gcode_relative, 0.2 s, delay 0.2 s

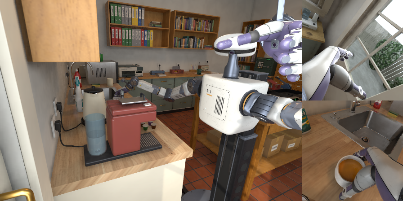R 478 -719 45, 38 16 -91, 39 -92 0, 96, tips 15 -12 123, 21 106 124, 4 106 125, -13 107 122, -28 104 102. L 519 411 486, 96 -12 -25, -11 -99 4, 96, tips 15 12 123, 21 -106 124, 4 -106 125, -13 -107 122, -28 -104 102. Base. Camera 770 593 478, -40 -86 -31, -91 41 3

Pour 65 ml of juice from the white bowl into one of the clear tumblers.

T1 G91 G1 X0.2 Y-0.9 Z0.4
T1 M100 (thumb) 0.1 5.0 1.0
T1 M100 (middle) 0.0 -5.0 0.0
T1 M100 (ring) 0.0 -5.0 0.0
T1 M100 (little) 0.0 -3.0 2.0
